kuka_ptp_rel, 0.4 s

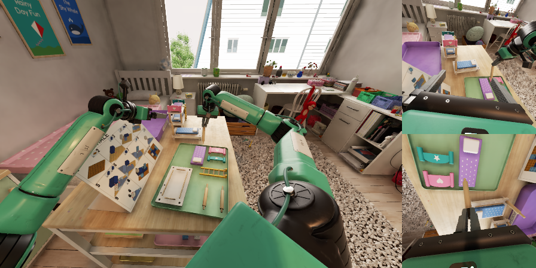R joints 59 74 -44 93 -105 92 -127, 588 -565 184, 28 -6 -96, 62 78 13, 7. L joints 76 -10 -54 70 -119 57 0, 656 -298 320, 33 -82 -47, -93 -37 0, 110. Torso joints 509. Base. Head -45 34. Camera 107 -55 581, 59 -59 -55, -71 -71 0

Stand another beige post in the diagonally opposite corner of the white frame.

R: PTP_REL {A1 1.61, A2 -4.96, A3 -1.95, A4 -9.06, A5 -15.88, A6 -12.34, A7 -8.87}
R: GRIP(0.0)
